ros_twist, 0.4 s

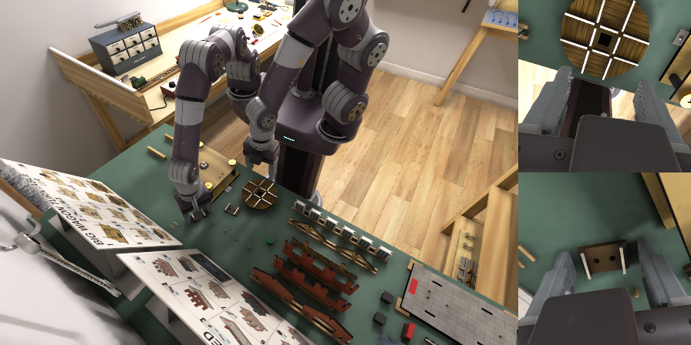R 494 -53 774, 1 0 -100, -93 36 -1, 64. L 304 61 892, -1 0 -100, 16 -99 0, 64. Base. Camera 731 349 1508, -52 -36 -77, -58 82 1

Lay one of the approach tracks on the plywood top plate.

right_twist: {linear: {x: -0.001, y: -0.001, z: 0.000}, angular: {x: 0.00, y: 0.00, z: 0.00}}
right_gripper: {position: 0.034}
left_twist: {linear: {x: 0.000, y: 0.000, z: 0.000}, angular: {x: 0.00, y: 0.00, z: 0.00}}
left_gripper: {position: 0.064}
cmd_vel: {linear: {x: 0.000, y: 0.000}, angular: {z: 0.000}}
